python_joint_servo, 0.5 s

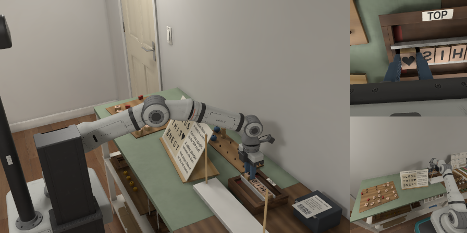R joints 110 65 46 0 68 -18, -196 -693 68, 0 -1 -100, -100 4 0, 27. Torso joints 546. Base. Camera -1184 58 978, 81 -36 -46, -43 -90 -5
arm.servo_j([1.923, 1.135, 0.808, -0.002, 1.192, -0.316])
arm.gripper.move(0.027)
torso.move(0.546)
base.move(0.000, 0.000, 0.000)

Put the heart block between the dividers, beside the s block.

arm.servo_j([1.915, 1.149, 0.799, -0.003, 1.199, -0.308])
arm.gripper.move(0.000)
base.move(0.000, 0.000, -0.001)
